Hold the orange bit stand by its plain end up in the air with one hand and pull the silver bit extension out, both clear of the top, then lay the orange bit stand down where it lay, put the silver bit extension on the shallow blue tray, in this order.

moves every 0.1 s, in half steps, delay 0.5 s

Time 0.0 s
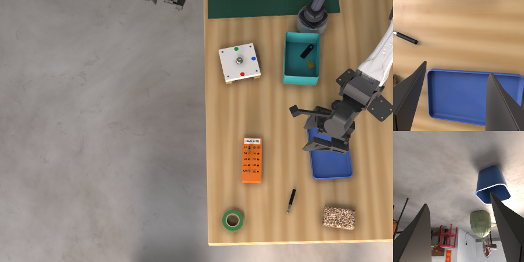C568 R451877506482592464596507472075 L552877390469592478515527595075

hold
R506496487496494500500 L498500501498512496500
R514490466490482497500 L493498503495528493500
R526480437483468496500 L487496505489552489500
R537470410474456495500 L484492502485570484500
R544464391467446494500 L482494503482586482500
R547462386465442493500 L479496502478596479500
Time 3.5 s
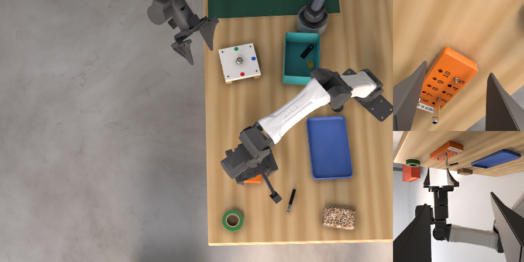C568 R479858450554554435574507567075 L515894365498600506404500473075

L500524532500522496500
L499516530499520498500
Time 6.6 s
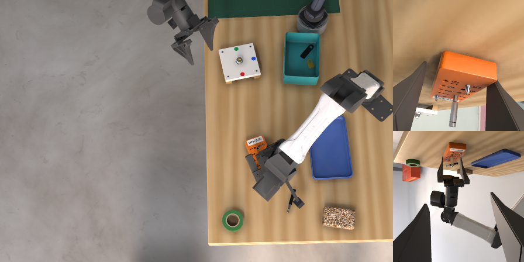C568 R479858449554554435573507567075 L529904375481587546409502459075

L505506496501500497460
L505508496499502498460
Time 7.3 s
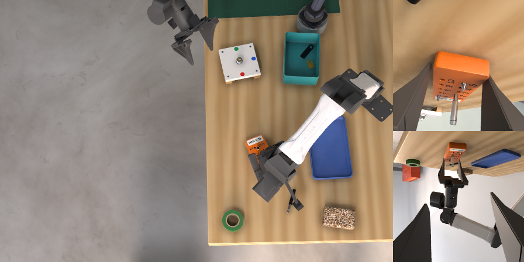C568 R479858449554554435573507567075 L529903374483587545408502461059

L478408531505474511500
L462406554509472516500
L446416580510472520500
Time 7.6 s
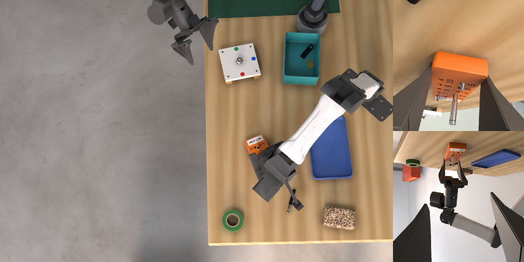C568 R479858449554554435573507567075 L529903374483587546408502461059

L442434601515472522500
R503498492499498498497 L445446609519472520500
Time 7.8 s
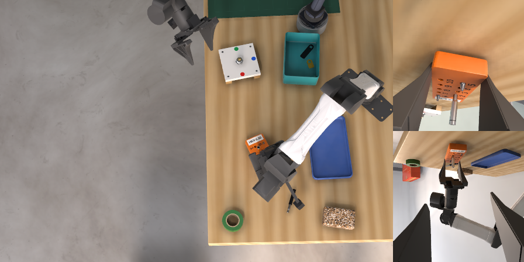C568 R479858449554554435573507567075 L529900375482587546409503458059

R507500475500500500500 L447450608521472520500
R514500455500502500494 L447448604519472520500
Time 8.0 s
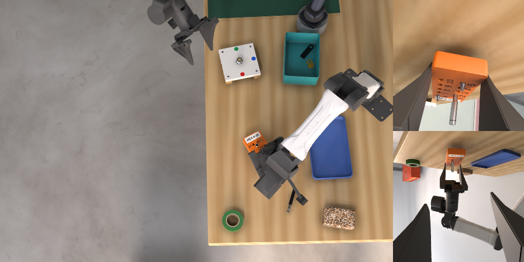C568 R479858449554554435573507567075 L527894377476586546414503450059

R524502432501504502500 L450448594516474519500
R528502415501508502495 L455452581514478518500
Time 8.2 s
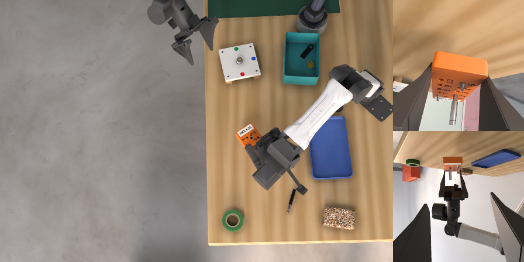C568 R479858449554554435573507567075 L522887384467583545418499442059

R529502413501508502500 L465460562510486515500
R529500417500506500500 L475468545507490512500
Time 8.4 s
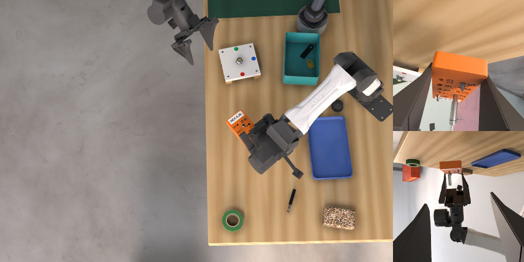C568 R479858449554554435573507567072 L517884394459579546424498435059

R523500435498506501500 L483474528
R516502450
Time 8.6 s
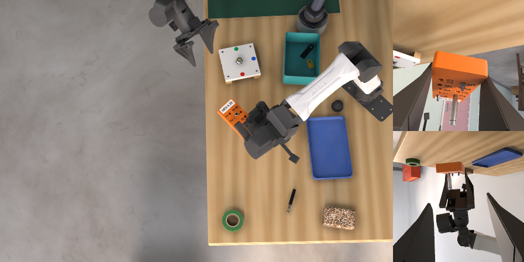C568 R481858445554554435574507567067 L512881402451574545431498428059

R510502470
hold
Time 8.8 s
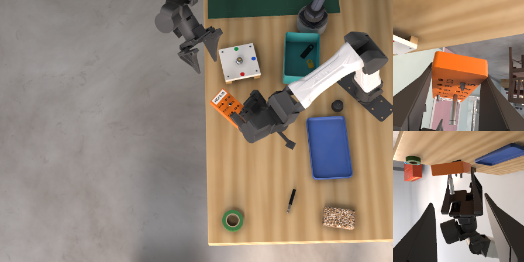C568 R484858437552554434576507565062 L509878409445571544436498423059

hold
hold
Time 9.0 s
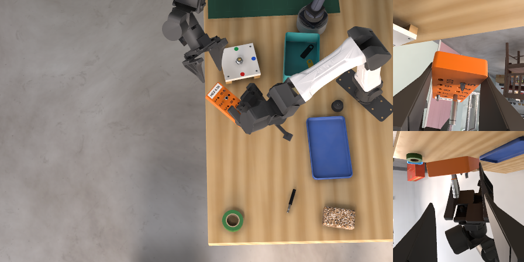C568 R487858430551554433577506564062 L507877412442569544439499421059

R506516478504504498485
R514532466507506495475
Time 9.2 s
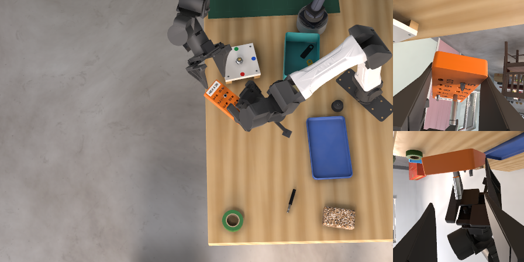C568 R489858427550554433577507563062 L507876413442569544439499421059

R521536461506506493500
R520528464503506497495
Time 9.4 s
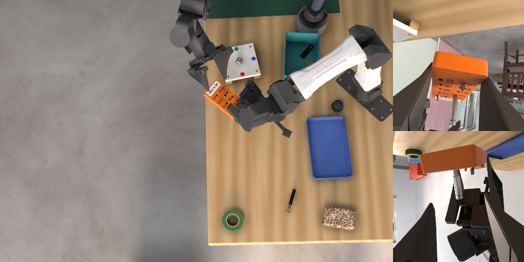C568 R489858427550554433577507563062 L507876413442569544439499421059

R518516469501504497500
R513512473500502500500
hold
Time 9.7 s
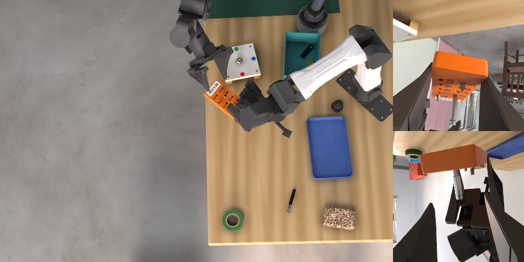C568 R490859425550555433578505562043 L507876413442569544439499421059

R501506487
hold
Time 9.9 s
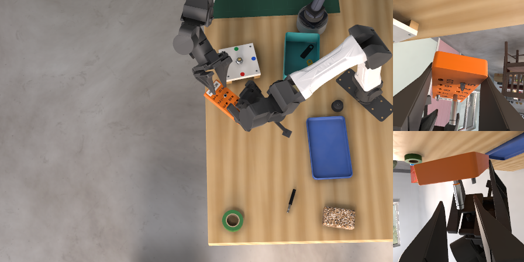C568 R492862422550555433579502561032 L507876413442569544439499421059

hold
R499502492500502500468
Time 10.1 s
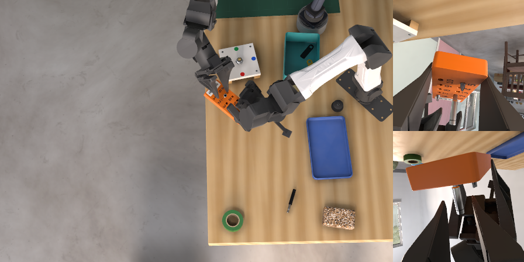C568 R494863420550554433580502561032 L507876413442569544439499421059

hold
hold
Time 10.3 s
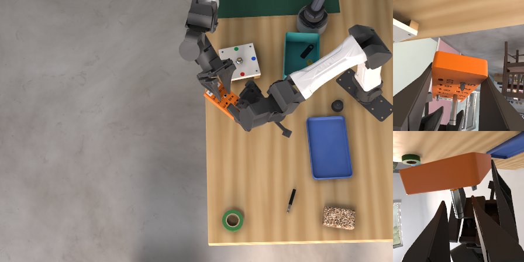C568 R494864419550555433580502561032 L507876413442569544439499421059

R501502493
R503498490498500501500 L496486506500500506500
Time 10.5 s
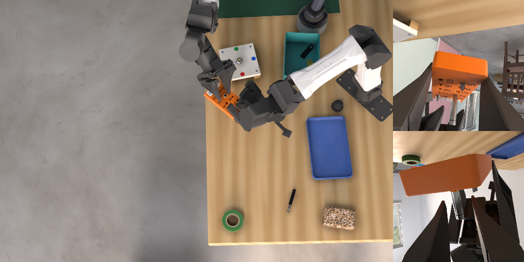C568 R494864419550555433580502561032 L507876413442569544439499421059

R507474486487496501500 L503504507501500497500
R511446480479492502500 L512522508501500491500
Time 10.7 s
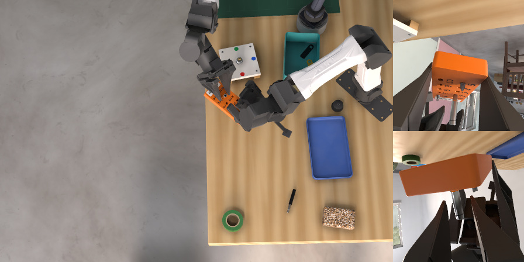C568 R494864419550555433580502560009 L507876413442569544439499421059

R516430476473490502500 L518532508501500487500
R517418474468488502500 L523538508501498482500
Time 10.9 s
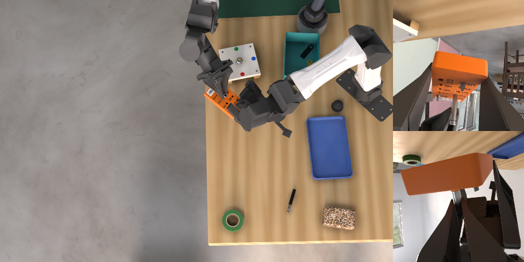C568 R494864419550555433580502560009 L507876413442569544439499421059

R520406470465488504500 L527542508502498478500
R521398468460486503500 L530546510501498476500
R519392466458486504500 L532550511503498475500
R512398471463490504500 L527542513504500479500
R511424485474492504500 L515522509
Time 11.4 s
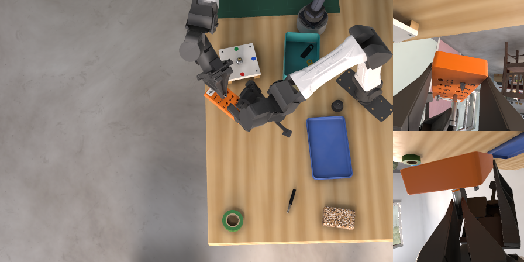C568 R494863419550554432579502561009 L507877413443569544439500421059

hold
hold
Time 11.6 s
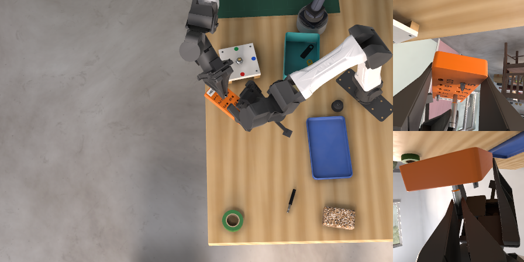C568 R495862418551553432579503562009 L508878413444571543440500420059

hold
R510472509488496496500 L508504484497508499500
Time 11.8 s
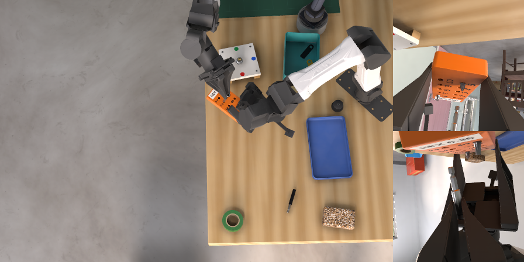C568 R496856415553546429577509563009 L510883413449575543440506420059

R513480523485494489500 L516506459494516500500
R520492539485490478500 L523510430491528499500
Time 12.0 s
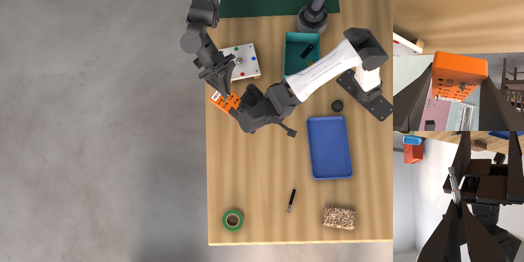C568 R496853415554544428576511564009 L511884413451576543441508420059

R520502550484490472500 L528510404487534501500
R517508553485490469500 L535512391487538499500
R519508553486490471500 L543516388486542497500
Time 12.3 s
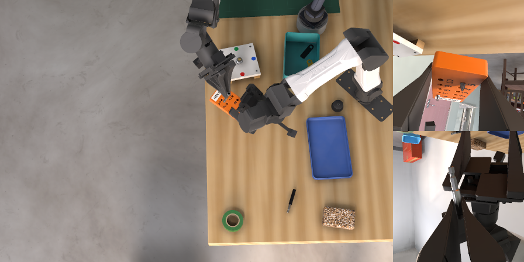C568 R496853415554543428576512564009 L512884413451576543441508420059

R517504543488490477500 L545520389485542495500
R514498533491492484500 L544524396485540495500
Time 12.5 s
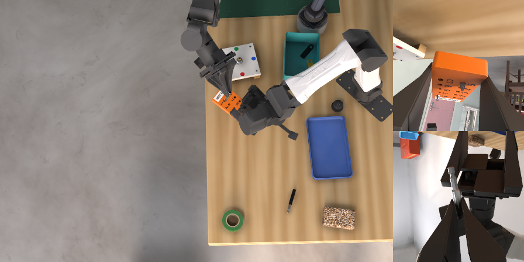C568 R498852417557538427575511565009 L514886409456578545435507424059

R508492520 L536534414490534496500
L529544432492526497500
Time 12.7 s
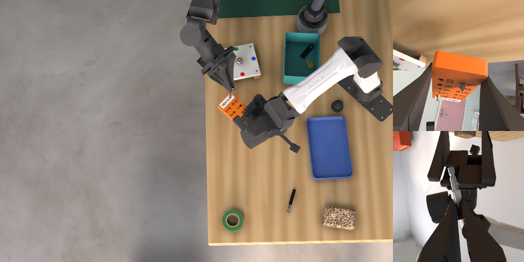C568 R500854421563529428574506567009 L518887400462580546427504432059

R501488508496498500500 L520552459497516497500
L511552480
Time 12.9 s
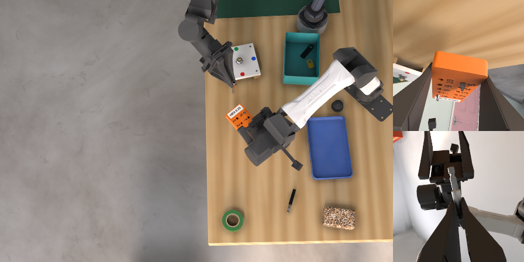C568 R501856425567521429573501569009 L522889389470583547418503443059

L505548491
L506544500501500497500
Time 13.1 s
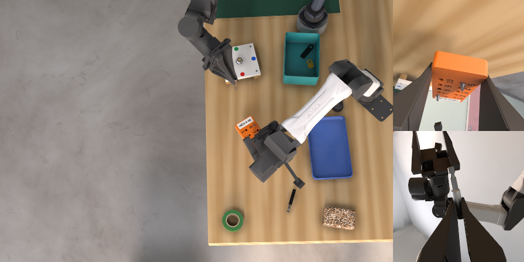C568 R502857428569517430571499570009 L526891380477586546412501453059

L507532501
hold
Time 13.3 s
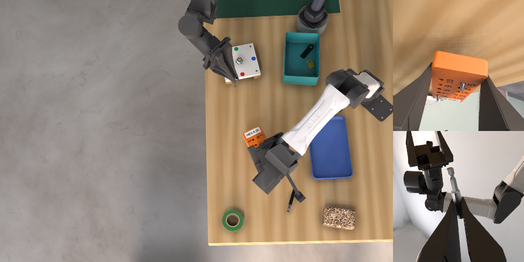C568 R502857428570516430571499570009 L529896375482587546408502460059

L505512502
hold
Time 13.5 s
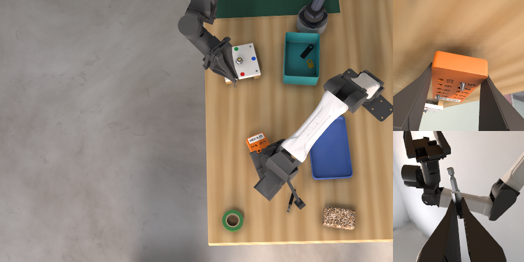C568 R502857428570516430571499571009 L529899373482587545408501462059

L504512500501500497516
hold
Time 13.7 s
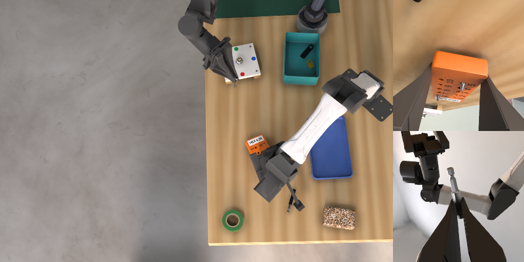C568 R502857428570516430571499571009 L529903373482588545408501462059

L506512500
hold
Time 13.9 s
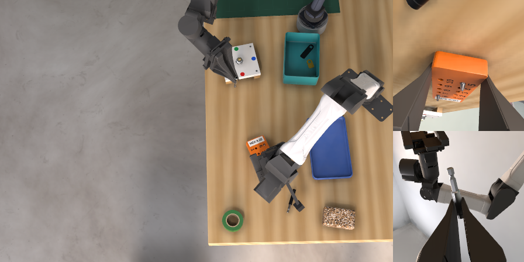C568 R502857428570516430571499571009 L529903373482588545408501462059

L502512499
L486510493494504496500
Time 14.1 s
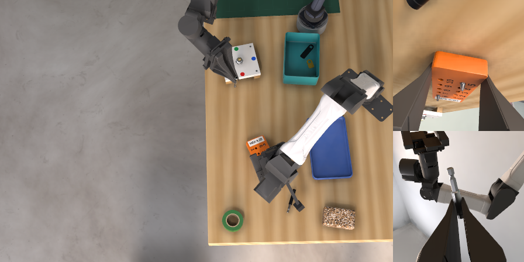C568 R502857428570516430571499571009 L529903373483588545408501462074

L469508482485508495500
L453506476474514495500
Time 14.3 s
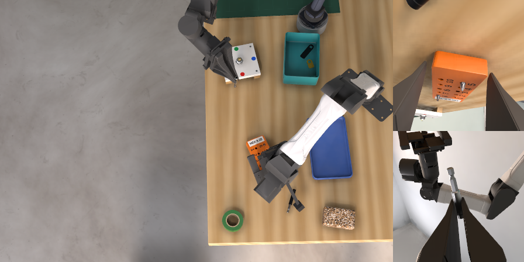C568 R502857428570516430571499571009 L529903373482588545408501462075

L447504476470518495500
L444506479467520492500
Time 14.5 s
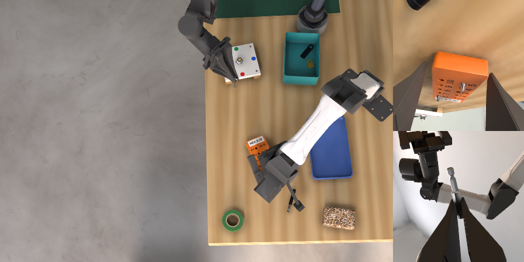C568 R502857428570516430571499571009 L529903373483588545408501462075

L446506483467520492500
L450508488467518494500
